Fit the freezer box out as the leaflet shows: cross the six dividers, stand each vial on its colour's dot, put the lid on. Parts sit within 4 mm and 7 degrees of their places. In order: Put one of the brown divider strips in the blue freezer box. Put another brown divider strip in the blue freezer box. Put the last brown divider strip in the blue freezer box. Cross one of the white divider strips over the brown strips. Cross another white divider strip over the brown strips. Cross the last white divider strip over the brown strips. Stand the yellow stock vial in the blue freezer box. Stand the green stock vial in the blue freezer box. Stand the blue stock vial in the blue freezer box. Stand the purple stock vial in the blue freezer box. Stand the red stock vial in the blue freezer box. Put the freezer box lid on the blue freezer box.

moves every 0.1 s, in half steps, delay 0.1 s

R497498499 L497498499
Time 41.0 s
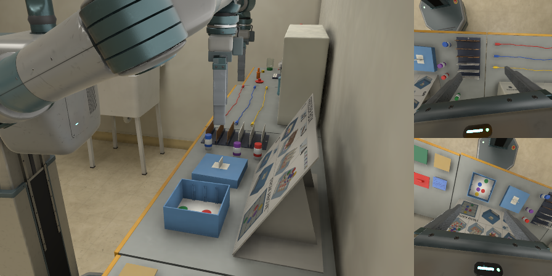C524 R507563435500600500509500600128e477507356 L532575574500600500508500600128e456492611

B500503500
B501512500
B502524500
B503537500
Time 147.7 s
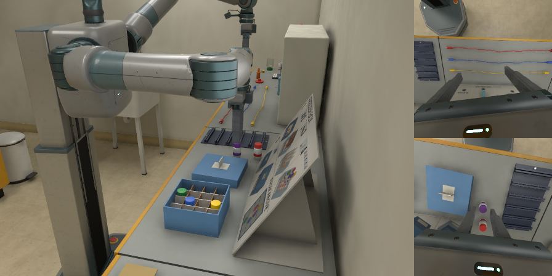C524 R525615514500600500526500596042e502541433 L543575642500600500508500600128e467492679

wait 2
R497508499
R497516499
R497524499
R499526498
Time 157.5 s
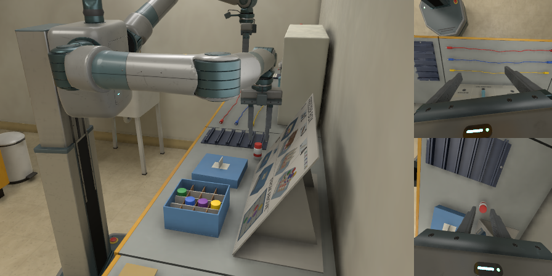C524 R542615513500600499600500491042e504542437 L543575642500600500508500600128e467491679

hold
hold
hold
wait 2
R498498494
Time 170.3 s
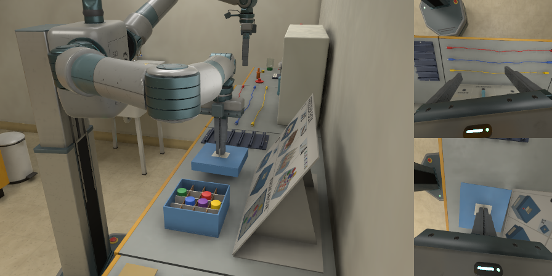C524 R509610485501600500595499468002e479539404 L543575642500600500508500600128e467492679

R465442383505496502500
R458468356506496504500e365498408
R453484343506496504500
R452494339506496504500
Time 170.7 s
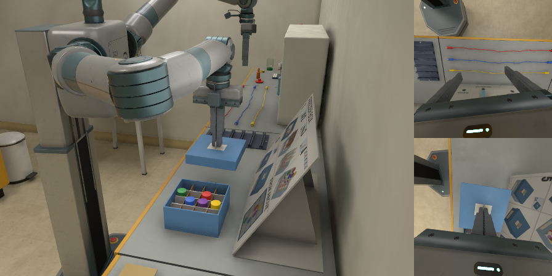C524 R505600467499600503595502470002e460537389 L543575642500600500508500600128e467492679

R452498339503496503500
R454502345503494503500
R457506354
R464512381503496501500
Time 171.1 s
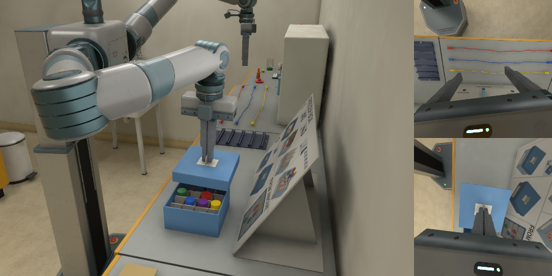C524 R498600441497600506596505473002e435541378 L543575642500600500508500600128e467492679

R472516410
R483516445
R490512472
R496508489
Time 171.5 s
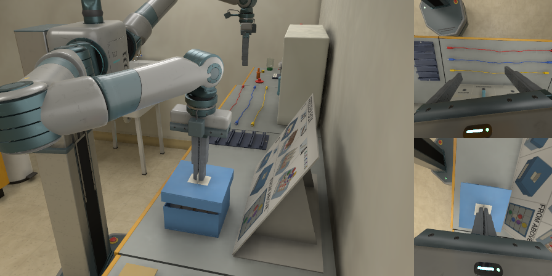C524 R494603427497600507596505474002e425543376 L543575642500600500508500600128e467492678

hold
hold
hold
hold
hold
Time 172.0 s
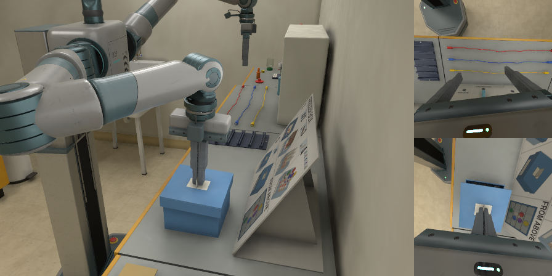C524 R494604426497600507597505474002e424544376 L543575642500600500508500600128e467492678

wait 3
R499498503
hold
hold
R498500505
R499504509
R500508513
R500510517
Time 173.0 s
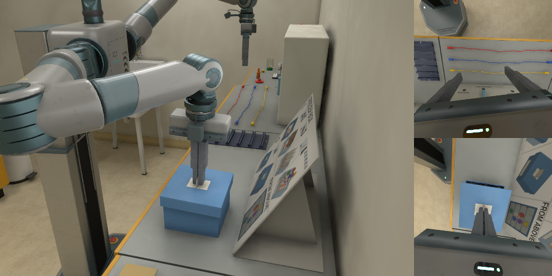C524 R494604427497600507596505474002e425544376 L543575642500600500508500600128e467492678

R498510518
R496510518
R495508517
R493508515
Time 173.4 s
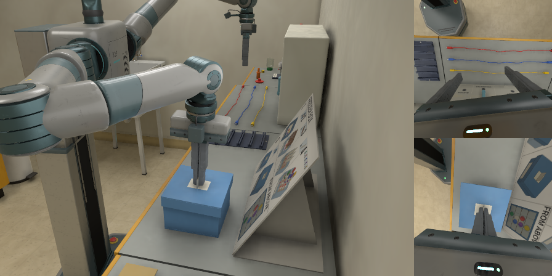C524 R494606430496600507597505474002e427544376 L543575642500600500508500600128e467492678

R494506513498500501500
R494506508497500499500e507496502
R496508506494500496500e508494504
R497510503492500494500
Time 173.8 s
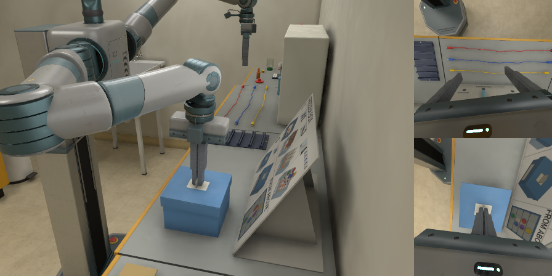C524 R493608431497600505597504474002e427544376 L543575642500600500508500600128e467492678

R497514503492500494500
R498516501492500494500
R498520501
R497524499
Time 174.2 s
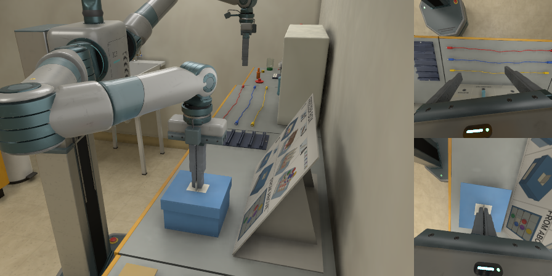C524 R493611431500600501597500474002e428544376 L543575642500600500508500600128e467492678

R498522501
R498518501
R498512501
R498508501
